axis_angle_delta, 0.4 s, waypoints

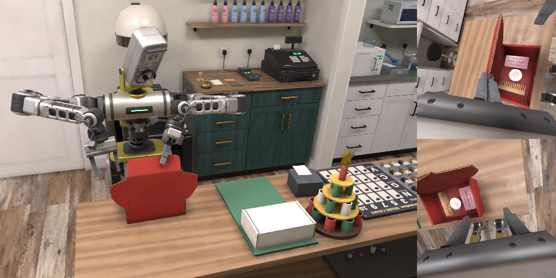R 414 -153 183, 17 14 -97, 2 -99 -14, 70. L 487 47 241, 44 -41 -80, -88 -3 -47, 2. Base. Camera 1635 -110 906, -86 25 -44, 26 97 3

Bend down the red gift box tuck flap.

right position: 0.1 0.0 0.0
left position: -1.2 0.0 -1.1; rotation: 0.03 -1.00 -0.03 17.5; gripper: 0.0
base: 0.0 0.0 0.0
